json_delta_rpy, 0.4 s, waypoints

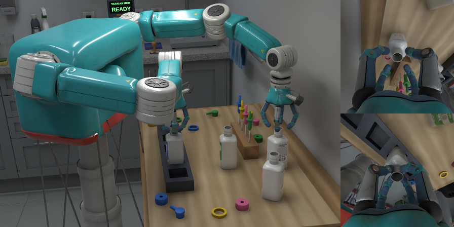R 282 36 164, 0 0 -100, 43 -90 0, 20, tips 0 -18 122, 17 0 122, 0 16 122, -16 0 122. L 589 150 165, 1 0 -100, 0 -100 0, 48, tips 0 31 123, 30 0 123, 0 -30 123, -30 0 123. Base. Camera 744 -1122 730, -35 86 -38, 93 36 -5

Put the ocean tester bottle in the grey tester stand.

{"right": {"position": {"x": 0.1, "y": 0.2, "z": -11.4}, "rotation": {"roll": 0.1, "pitch": 0.0, "yaw": 0.0}, "grip": 0.20, "thumb": {"thumb_x": 0.0, "thumb_y": -3.6, "thumb_z": 0.3}, "index": {"index_x": 2.7, "index_y": 0.0, "index_z": 0.3}, "middle": {"middle_x": 0.0, "middle_y": 2.7, "middle_z": 0.3}, "ring": {"ring_x": -2.6, "ring_y": 0.0, "ring_z": 0.5}}, "left": {"position": {"x": 0.2, "y": -0.1, "z": -20.0}, "rotation": {"roll": 0.0, "pitch": -0.1, "yaw": 0.0}, "grip": 0.22, "thumb": {"thumb_x": 0.0, "thumb_y": -11.0, "thumb_z": 1.0}, "index": {"index_x": -13.0, "index_y": 0.0, "index_z": 0.0}, "middle": {"middle_x": 0.0, "middle_y": 13.0, "middle_z": 0.0}, "ring": {"ring_x": 13.0, "ring_y": 0.0, "ring_z": 0.0}}}
